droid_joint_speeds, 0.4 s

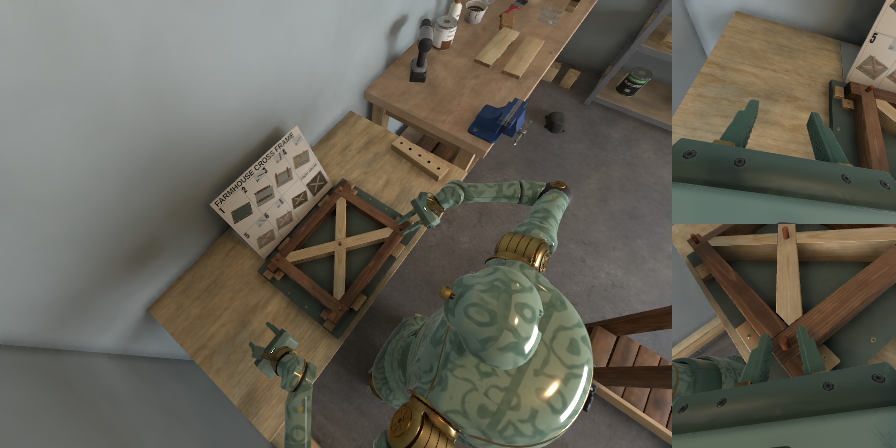R joints -23 73 10 127 -87 43 -61, 392 -267 916, 41 70 -58, 86 -50 0, 31. L joints 30 66 -27 134 51 -81 -101, 516 318 996, 82 0 -58, 0 -100 0, 60. Torso joints 302. Base. Camera 247 231 1912, 31 -32 -89, -79 -62 -5

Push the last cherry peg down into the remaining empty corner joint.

[-0.65, -0.40, 1.23, 0.09, 0.05, 0.83, -0.39, 0.61, 0.00, -0.01, 0.00, 0.00, 0.00, 0.00, 0.00, 0.46, 0.000, 0.000, 0.000, 0.000]
